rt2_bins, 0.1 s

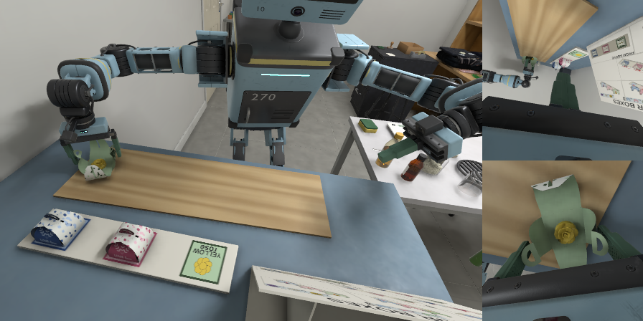R 318 -613 51, 0 0 -100, 26 -97 0, 110. L 560 138 223, 0 -83 -56, 100 -1 1, 0. Base. Camera 923 -263 534, -75 14 -64, 12 99 7

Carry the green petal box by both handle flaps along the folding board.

0 128 127 125 128 128 128 93 128 128 128 128 128 128 254 128 128 128
